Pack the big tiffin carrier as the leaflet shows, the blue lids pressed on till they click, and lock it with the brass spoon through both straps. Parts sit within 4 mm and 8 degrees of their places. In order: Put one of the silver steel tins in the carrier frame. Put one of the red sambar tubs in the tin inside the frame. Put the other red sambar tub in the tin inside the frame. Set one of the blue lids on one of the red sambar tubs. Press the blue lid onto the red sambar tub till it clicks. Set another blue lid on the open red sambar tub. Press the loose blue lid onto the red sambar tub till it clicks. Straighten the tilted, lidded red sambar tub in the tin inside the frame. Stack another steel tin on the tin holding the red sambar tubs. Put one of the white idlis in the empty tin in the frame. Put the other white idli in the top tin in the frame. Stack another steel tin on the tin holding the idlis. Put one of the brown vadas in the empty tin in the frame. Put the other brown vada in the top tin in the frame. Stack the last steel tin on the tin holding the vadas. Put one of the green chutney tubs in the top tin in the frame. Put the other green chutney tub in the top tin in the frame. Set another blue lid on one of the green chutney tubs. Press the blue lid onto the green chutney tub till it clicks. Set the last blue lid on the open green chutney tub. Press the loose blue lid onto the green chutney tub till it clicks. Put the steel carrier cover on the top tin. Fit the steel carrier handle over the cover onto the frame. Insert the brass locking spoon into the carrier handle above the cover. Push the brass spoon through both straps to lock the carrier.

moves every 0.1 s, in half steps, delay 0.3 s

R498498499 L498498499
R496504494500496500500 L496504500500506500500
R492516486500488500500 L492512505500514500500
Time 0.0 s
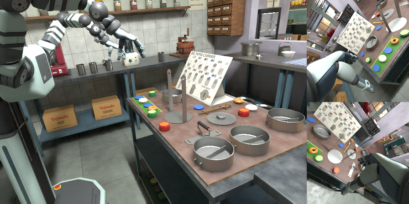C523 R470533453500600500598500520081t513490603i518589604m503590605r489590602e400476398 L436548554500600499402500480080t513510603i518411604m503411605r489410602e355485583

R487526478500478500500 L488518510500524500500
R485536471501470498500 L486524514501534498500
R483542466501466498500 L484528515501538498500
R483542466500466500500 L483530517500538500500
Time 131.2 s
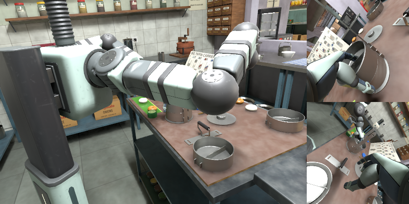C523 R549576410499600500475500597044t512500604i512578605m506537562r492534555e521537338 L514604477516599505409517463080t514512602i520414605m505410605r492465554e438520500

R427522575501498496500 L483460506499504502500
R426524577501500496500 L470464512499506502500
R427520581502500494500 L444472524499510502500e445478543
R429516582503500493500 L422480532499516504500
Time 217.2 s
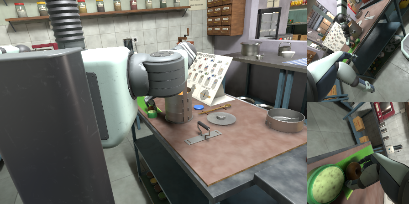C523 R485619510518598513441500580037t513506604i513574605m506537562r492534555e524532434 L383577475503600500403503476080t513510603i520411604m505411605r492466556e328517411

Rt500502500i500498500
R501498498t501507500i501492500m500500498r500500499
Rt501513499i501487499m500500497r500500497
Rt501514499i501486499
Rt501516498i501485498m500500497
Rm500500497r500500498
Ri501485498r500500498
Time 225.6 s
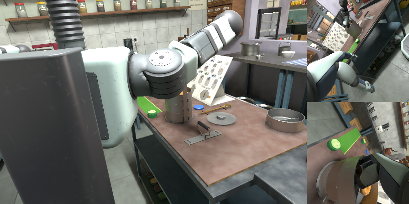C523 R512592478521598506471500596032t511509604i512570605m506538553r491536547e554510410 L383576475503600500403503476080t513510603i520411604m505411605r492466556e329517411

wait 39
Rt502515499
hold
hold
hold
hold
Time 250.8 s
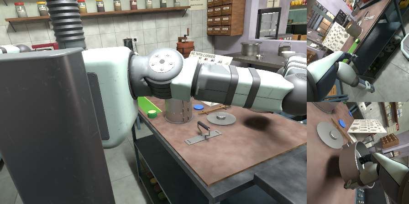C523 R605594435518597513494488599066t512501606i520580606m505579606r492536547e569546345 L384576474502600500403502476080t513510603i520411604m505411605r492466556e329517411

R411478516499502502500
R427482513499502502500
R448488508
R473492503
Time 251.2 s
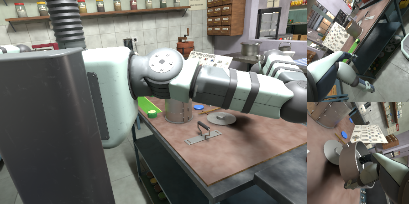C523 R584589439517598513496487599066t512501606i520580606m505579606r492536547e568548342 L384576475502600500403502476080t513510603i520411604m505411605r492466556e329517412

R492496499502500501500
hold
hold
hold
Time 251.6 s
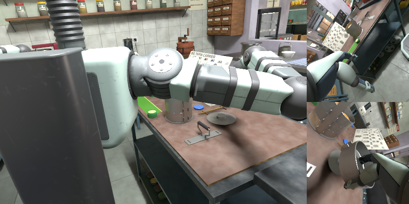C523 R573587441517598513497488599066t512501606i520580606m505579606r492536547e569547344 L384576475502600500403502476080t513510603i520411604m505411605r492466556e329517412

hold
hold
R501498498
hold
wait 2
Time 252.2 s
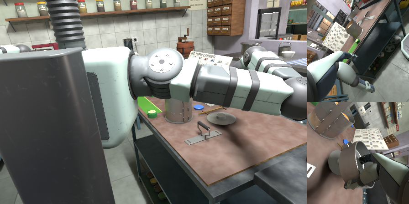C523 R573587441517598513498487599066t512501606i520580606m505579606r492536547e569547344 L384576475502600500403503476080t513510603i520411604m505411605r492466556e329517411

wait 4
B501502496
B503506489
B506511480
B510516471
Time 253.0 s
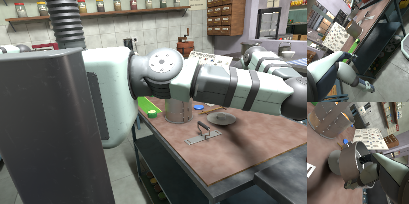C523 R573587441517598513498487599066t512501606i520580606m505579606r492536547e569547344 L384576475502600500403502476080t513510603i520411604m505411605r492466556e329517411

B513520462
B515524453
B518528446
B520531440
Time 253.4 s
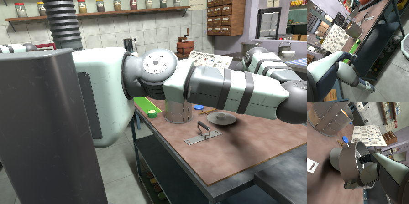C523 R574587435518598512505487599066t512501606i520580606m505579606r492536547e564547340 L388576483502600500402502483080t513510603i520411604m505411605r492466556e328517421

B522534434
B524536429
B526538426
B527540422
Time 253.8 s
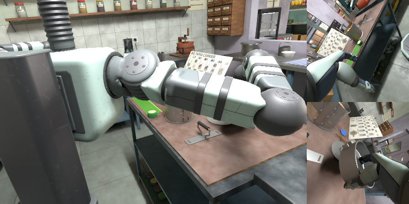C523 R575587424519598509519487597066t512501606i520580606m505579606r492536547e550547330 L397576498502600500400502497080t513510603i520411604m505411605r492466556e330517449

B527541420
B527541420
B528541420
B527539422
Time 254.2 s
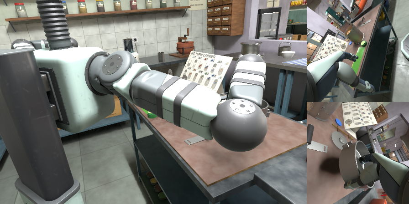C523 R572587405521598504543487589066t512501606i520580606m505579606r492536547e527547321 L420576522502600499403502523080t513510603i520411604m505411605r492466556e340516486

B526539423
B524536428
B523534433
B521532438
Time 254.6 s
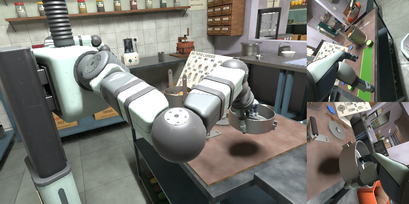C523 R565587388521598499564487576066t512501606i520580606m505579606r492536547e501547317 L446576538502600499411503546080t513510603i520411604m505411605r492466556e360516523

Rt503543495i498473500m499469494 B519529444
B516525451
B513521460
B510517468
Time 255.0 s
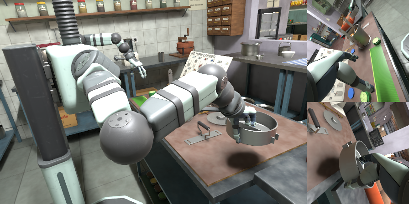C523 R557587375521598495578487562066t512501606i520580606m505579606r492536547e479547319 L470576546502600498422503563080t513510603i520411604m505411605r492466556e383517549

B507512477
B504508486
hold
hold
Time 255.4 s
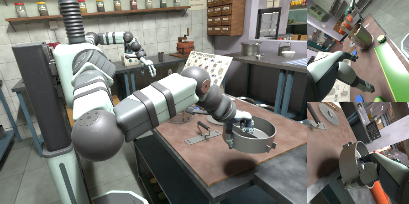C523 R551587369520598492584487553066t513500606i519580606m504579606r492536547e466547322 L483577549502600498429503571080t513510603i520411604m505411605r492466556e400517563

hold
Rt501544495
hold
hold
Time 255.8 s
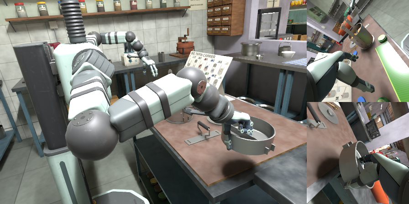C523 R550587368520598492585487551066t513500606i519580606m504579606r492536547e463547323 L485576549502600498431503572080t513510603i520411604m505411605r492466556e404517566

hold
hold
hold
hold
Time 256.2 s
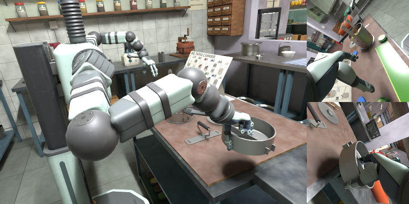C523 R550587368520598492585487551066t513500606i519580606m504579606r492536547e463547323 L486576549502600498431502572080t513510603i520411604m505411605r492466556e404517566

hold
hold
Rt500544495i500474500
hold
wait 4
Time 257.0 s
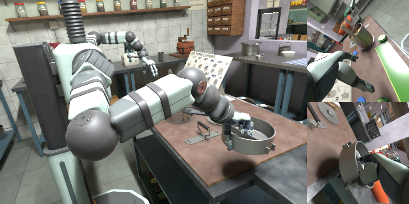C523 R550587368520598492585487551066t511500606i520580606m505579606r492536547e463547323 L486576549502600498431502572080t513510603i520411604m505411605r492466556e404517566

hold
hold
hold
hold
hold
hold
Rt503544495
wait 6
Rt504544495i498474499
hold
hold
hold
hold
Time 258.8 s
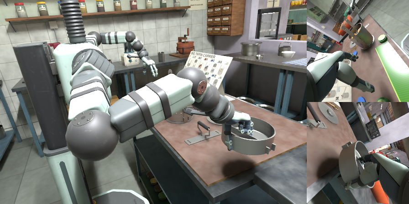C523 R550587368520598492585487551066t511500606i519580606m505579606r492536547e463547323 L486576549502600498431502572080t513510603i520411604m505411605r492466556e404517566

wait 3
R493484523
R490470550500502500500
R489458575502504501500
R487450591
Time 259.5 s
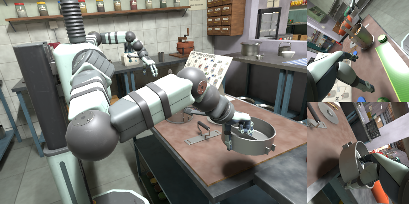C523 R550587368520598492585487551066t512500606i519580606m504579606r492536547e463547323 L486576549502600498431502572080t513510603i520411604m505411605r492466556e404517566

R483448596502502501500
R483446596502504501500
R482446594502504501500
R481446595502504501500
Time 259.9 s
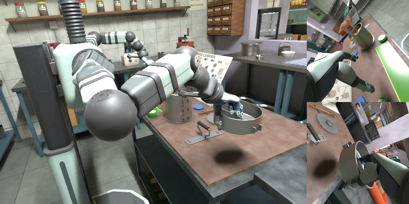C523 R547578385519598492586487549066t512500606i519580606m504579606r492536547e472538325 L486576549502600498431502572080t513510603i520411604m505411605r492466556e404517566

R477446596503504499500
R472446596504504500500
R469448595504504501500e535386594
R466452592502504501500e517382603
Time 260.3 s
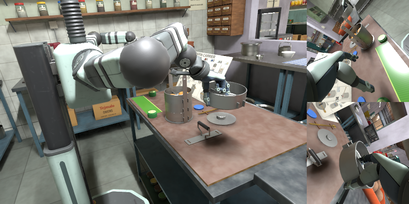C523 R544568404518598493587487547066t512500606i519580606m504579606r492536547e489519335 L486576549502600498431502572080t513510603i520411604m505411605r492466556e404517566

R460456590502504501500
R453460591504504501500e495412609
R447464591t501544495m500470494e477416611
R441470589503504499500e474432610
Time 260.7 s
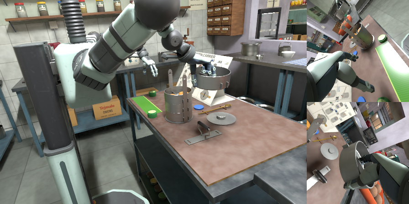C523 R537556427518598493589487544066t512500606i519580606m504579606r492536547e497494354 L486576549502600498431503572080t513510603i520411604m505411605r492466556e403517566

R438476586
R436478585502502501500
R436482585504502501500
R439488584504504501500
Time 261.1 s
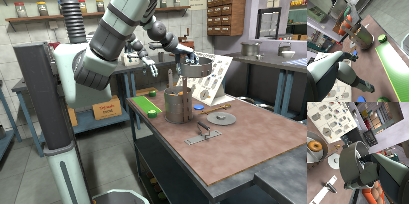C523 R527550445518598494590486541066t512500606i519580606m505579606r492536547e493476379 L486577549502600498431503572080t513510603i520411604m505411605r492466556e403517566

R447496583
R463504576e461494588
R490514556e475502566
R510516536503502499500
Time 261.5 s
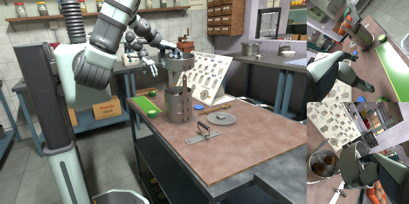C523 R512546466517598495591486538066t512500606i519580606m505579606r492536547e485469401 L485576549502600498431503572080t513510603i520411604m505411605r492466556e403517566

R514510514
hold
hold
hold
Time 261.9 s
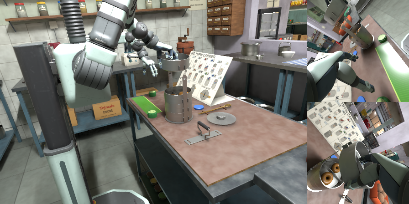C523 R510549478517598495592486537066t512500606i519580606m505579606r492536547e480469415 L485577549502600498431503572080t513510603i520411604m505411605r492466556e404516566

R496498499
hold
hold
hold
